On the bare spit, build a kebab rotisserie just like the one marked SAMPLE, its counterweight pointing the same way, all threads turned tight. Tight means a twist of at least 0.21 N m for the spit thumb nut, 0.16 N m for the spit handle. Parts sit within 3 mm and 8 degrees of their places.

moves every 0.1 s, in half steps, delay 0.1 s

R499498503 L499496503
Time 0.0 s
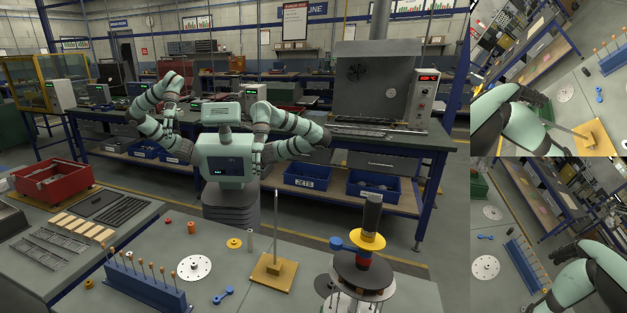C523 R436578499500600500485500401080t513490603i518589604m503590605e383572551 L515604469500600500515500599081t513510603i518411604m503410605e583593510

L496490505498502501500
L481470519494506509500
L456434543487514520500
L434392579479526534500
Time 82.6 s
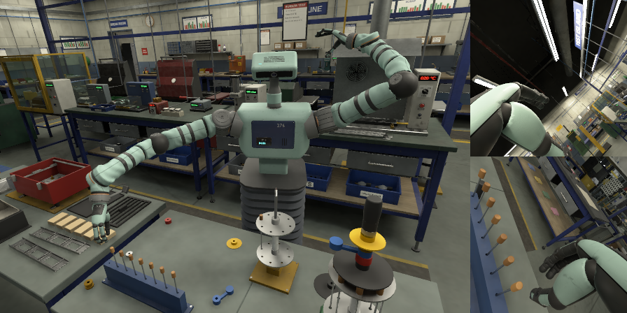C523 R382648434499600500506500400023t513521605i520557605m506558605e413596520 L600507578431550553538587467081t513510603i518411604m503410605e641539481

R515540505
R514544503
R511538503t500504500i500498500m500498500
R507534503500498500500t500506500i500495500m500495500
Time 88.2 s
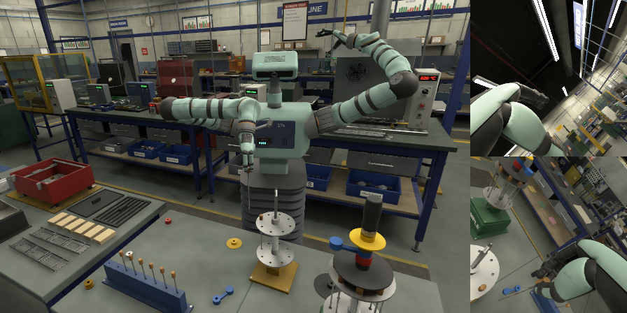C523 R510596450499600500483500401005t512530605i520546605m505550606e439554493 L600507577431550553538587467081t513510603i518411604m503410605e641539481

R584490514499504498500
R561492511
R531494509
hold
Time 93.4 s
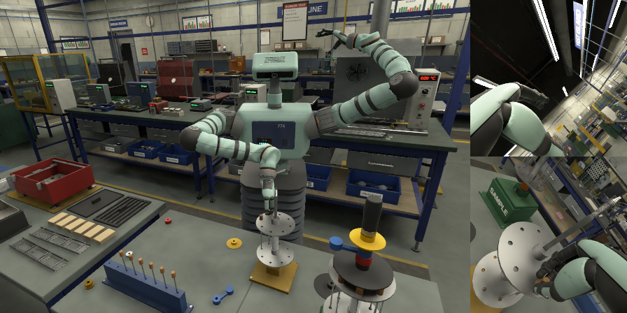C523 R525642453500600500481500402007t513529605i520546605m505551606e457578478 L601507577431550553538587467081t513510603i518411604m503410605e641539481

R499496503t500497500i500503500m500503500
Rt500494499i500506500m500505499
Rt500493499i500508500m500506499
Rm500503499
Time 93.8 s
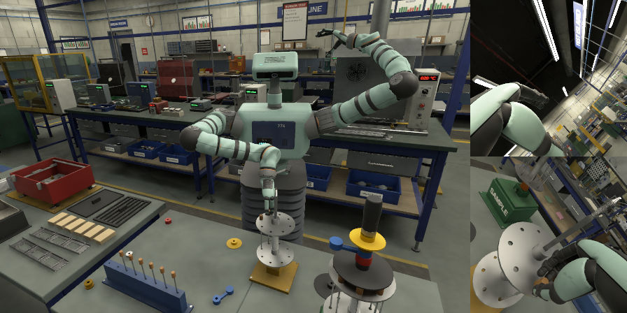C523 R525641454500600500481500402014t513526605i520550605m505555606e457578478 L601507577431550553538587467081t513510603i518411604m503410605e641539481

Rt500497500
Rm500499500
R498494504
R498472504
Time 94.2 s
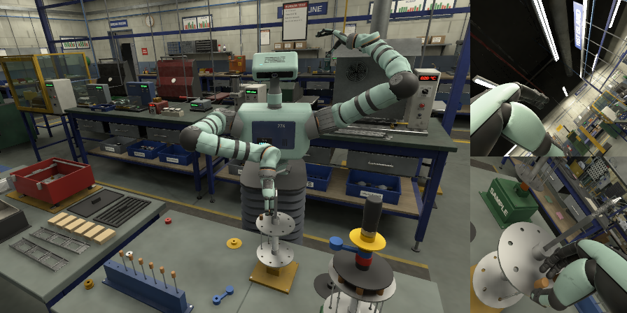C523 R525641453500600500481500402023t512521605i520556605m505558605e457578478 L601507577431550553538587467081t513510603i518411604m503410605e641539481

R497450507t500501500
R485438521
R468438532
R437466516
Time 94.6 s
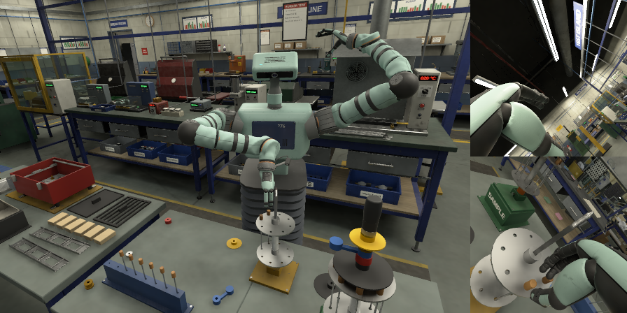C523 R524633455500600500481500402023t513521605i520557605m505557605e455571479 L601507577431550553538587467081t513510603i518411604m503410605e641539481

R409496493
R397512482
R395514478
R397512479
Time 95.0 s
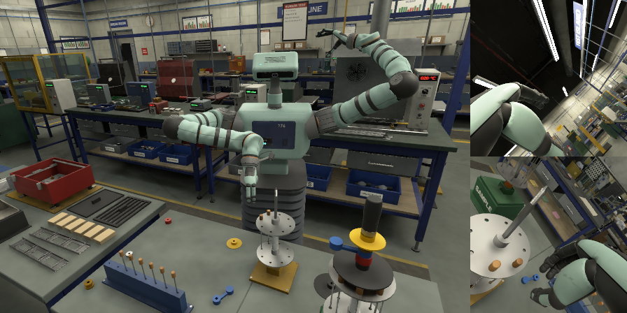C523 R507630455500600500481500402022t513522605i520557605m505557605e438570489 L600507578431550553538587467081t513510603i518411604m503410605e641539481

R399512480
R400514482
R400514482
R399514480
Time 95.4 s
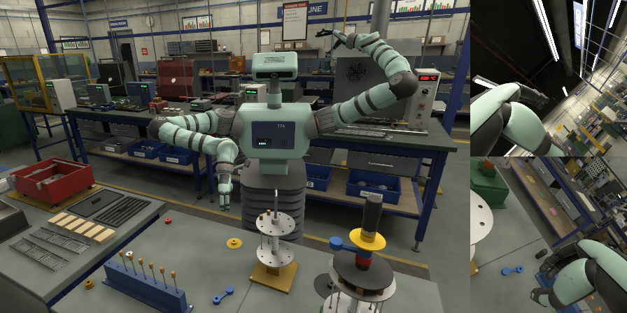C523 R484634450500600500481500402022t513522605i520557605m505557605e422575504 L600507577431550553538587467081t513510603i518411604m503410605e641539481

R399512478
R397512479
R399512480
R400512479
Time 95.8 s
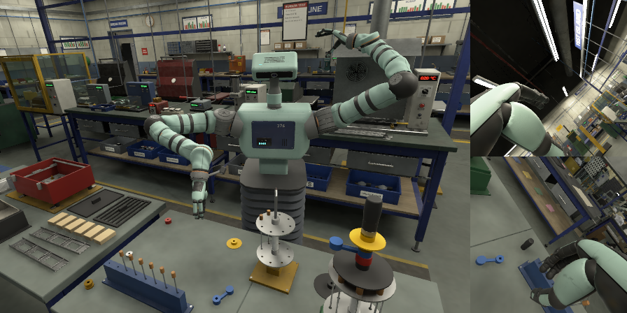C523 R462637445500600500481500402022t513522605i520557605m505557605e413576518 L600507577431550553538587467081t513510603i518411604m503410605e641539481

R400512479
R399512480
R400512479
R400514479
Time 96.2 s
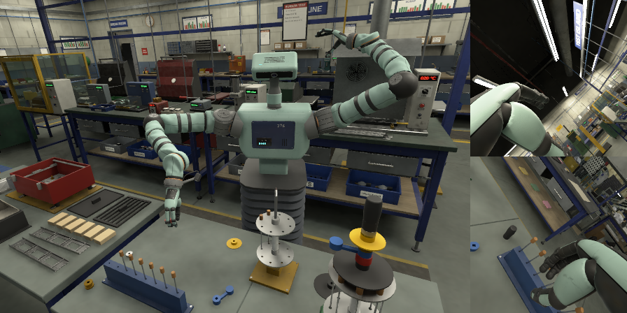C523 R439640440500600500481500402022t513522605i520557605m505557605e410576526 L600507578431550553538587467081t513510603i518411604m503410605e641539481

R400514479
R401512481
R401512481
R400512479
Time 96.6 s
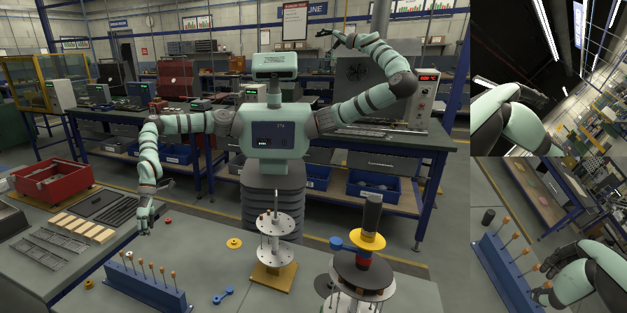C523 R417644435501600500481500402022t513522605i520557605m505557605e410578528 L600507577431550553538587467081t513510603i518411604m503410605e641539481

R405512479
R421510483
R443506488
R471502495
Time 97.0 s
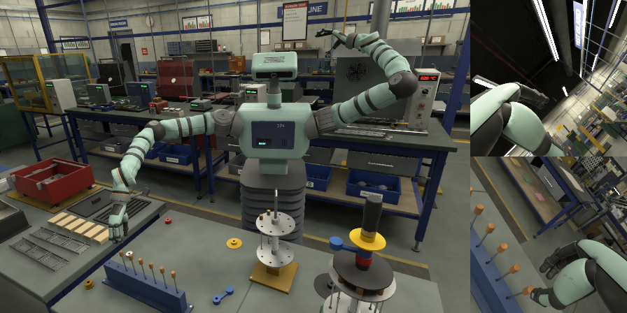C523 R396647430501600500481500402022t513522605i520557605m505557605e411584523 L600507577431550553538587467081t513510603i518411604m503410605e641539481

hold
hold
hold
hold
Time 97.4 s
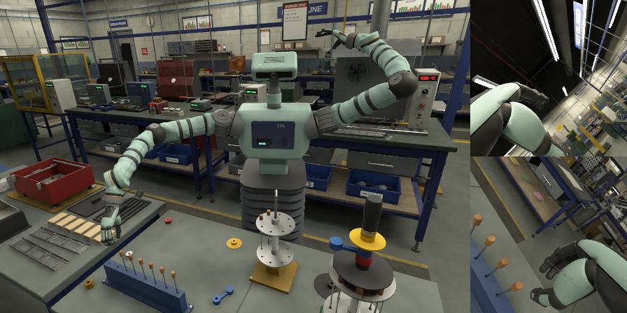C523 R392648429500600500481500402022t513522605i520557605m505557605e411586522 L600507577431550553538587467081t513510603i518411604m503410605e641539481

R501496502
R504508500
R512530500e504508488
R513544499
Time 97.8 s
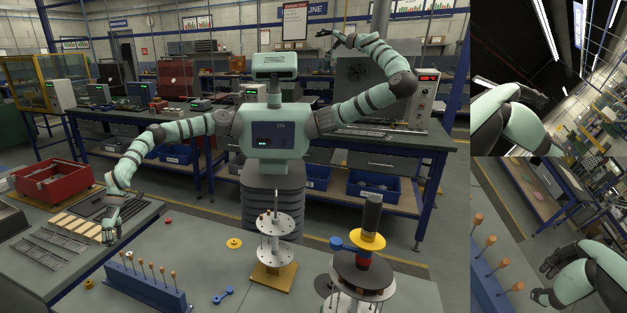C523 R392649429500600500481500402022t513522605i520557605m505557605e412586521 L600507578431550553538587467081t513510603i518411604m503410605e641539481

R512542500
R508536502t500505500i500496500m500495500
R503530501
R503520501t500505500m500495500
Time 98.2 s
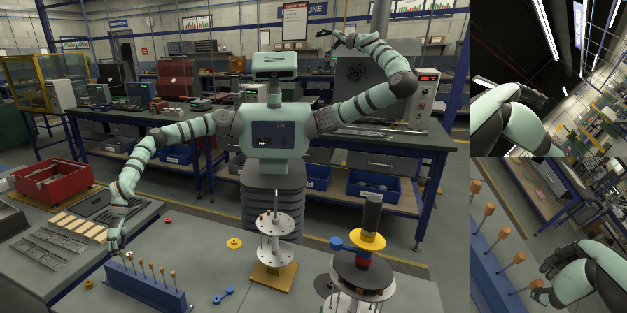C523 R395659429500600500481500402018t513524605i520555605m505555605e413590519 L600507577431550553538587467081t513510603i518411604m503410605e641539481

Rt500505500i500496500m500495500
Rt500505500m500495500
R499496503t500505500i500496500m500495500
Rt500500499i500496501m500500499
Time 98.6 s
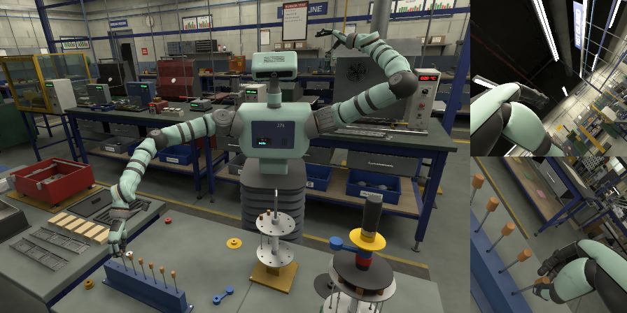C523 R395661429500600500481500402009t513528605i520551605m505550606e413592519 L600507578431550553538587467081t513510603i518411604m503410605e641539481

Ri500496500m500500499
Rt500500499i500494500
Rt500502500i500497500m500499500
Rt500505499i499499499m500498499
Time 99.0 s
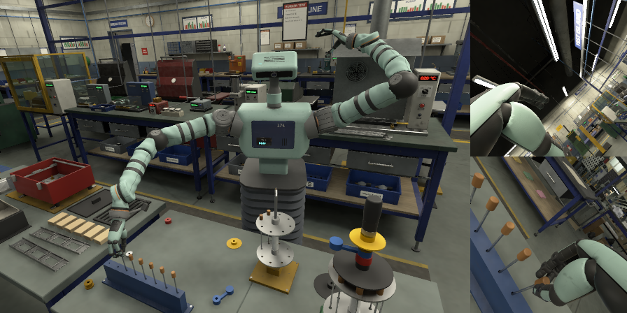C523 R395662429500600500481500402007t513528604i521546606m505550605e413592519 L600507577431550553538587467081t513510603i518411604m503410605e641539481

Ri499499499
Rm500497499
hold
hold
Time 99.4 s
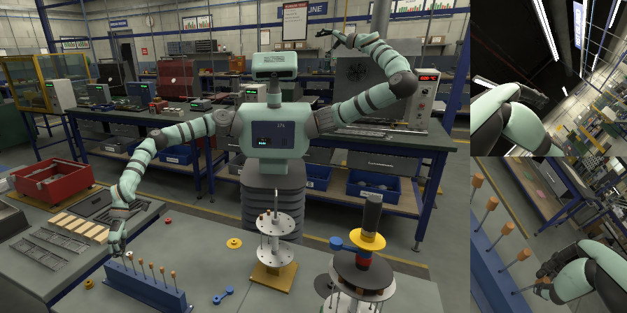C523 R395662429500600500481500402006t513529604i520546606m505550605e413592519 L600507578431550553538587467081t513510603i518411604m503410605e641539481

hold
R503496501
R506496501
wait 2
R501474502
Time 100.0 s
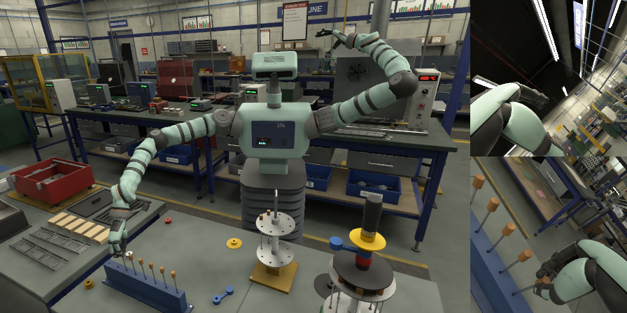C523 R395662429500600500481500402006t513529604i520546606m505550605e413592519 L600507578431550553538587467081t513510603i518411604m503410605e641539481

R501450502
R503430501
R503414501
R502408503
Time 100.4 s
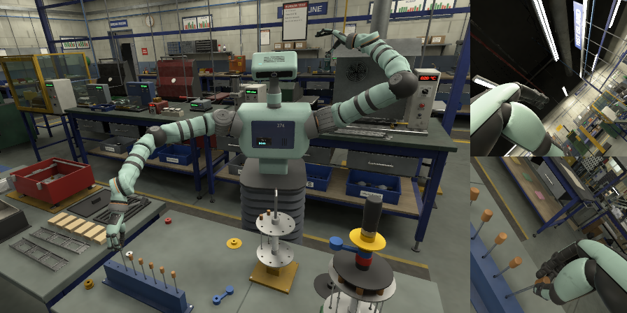C523 R395652429500600500481500402006t513529604i520546606m505549605e412587520 L600507577431550553538587467081t513510603i518411604m503410605e641539481

R501404502
R501400502500502500500
R501400502500504500500
R506398501500504500500e507456503
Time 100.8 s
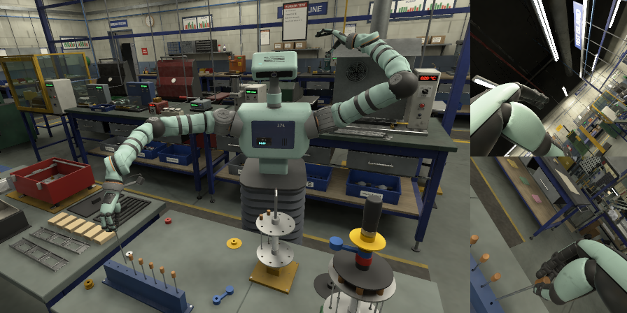C523 R395632429500600500480500402006t513529604i520546606m505549605e411578523 L600507578431550553538587467081t513510603i518411604m503410605e641539481

R511400503500504500500
R525412503500506500500
R544430506500506500500
R566450508502504499500
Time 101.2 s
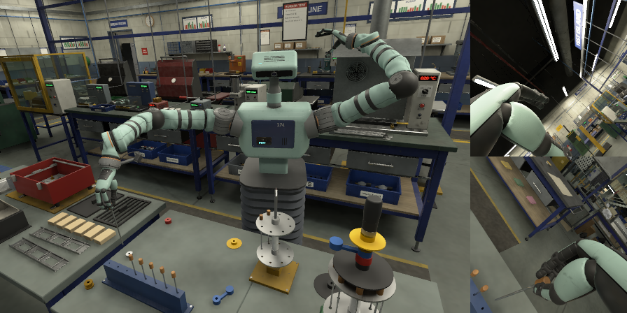C523 R398612429500600499477499403006t513529604i520546606m505549605e412569525 L600507578431550553538587467081t513510603i518411604m503410605e641539481

R582468511502504499500
R595480512500506500500
R604486513500506500500
R606488512502504499500
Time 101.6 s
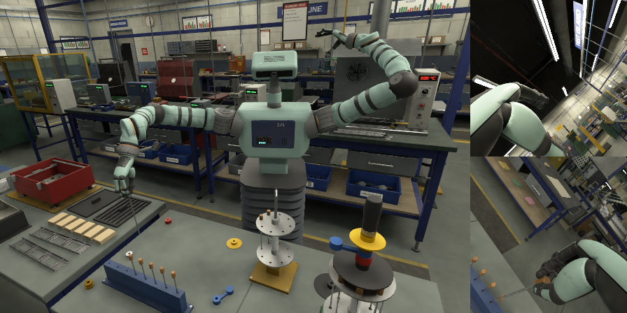C523 R415604431499600500473499404006t513529604i520546606m505550605e412564527 L600507578431550553538587467081t513510603i518411604m503410605e641539481

R606488512501504497500
R606488512499504498500e514482477
R604488513500504500500e519478470
R604488513502506499500
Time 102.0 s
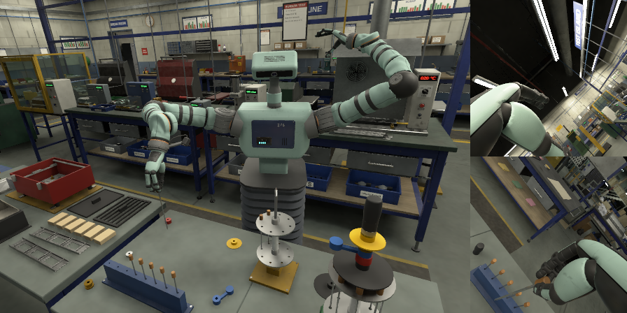C523 R438602433499600499469499405006t513529604i520546606m505550605e414561524 L600507578431550553538587467081t513510603i518411604m503410605e641539481

R604488513
R604490513502504499500
R604488513500506500500
R604488513500506500500
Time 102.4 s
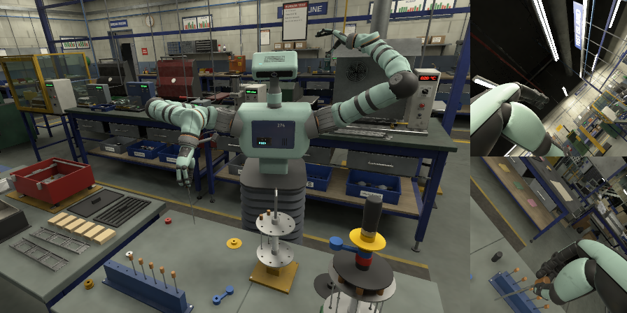C523 R461600436500600500465500406006t513529604i520546606m505550605e420557514 L600507578431550553538587467081t513510603i518411604m503410605e641539481

R604488513501504497500
R604488513501504497500
R603488514500506500500
R603488514
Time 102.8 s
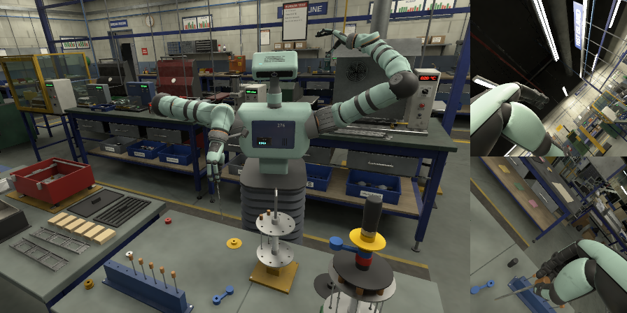C523 R484598438500600500462500408006t513529604i520546606m505550605e431551503 L600507577431550553538587467081t513510603i518411604m503410605e641539481

R604486513500504500500
R603488514500506500500
R600488513499504498500
R582490511499504498500
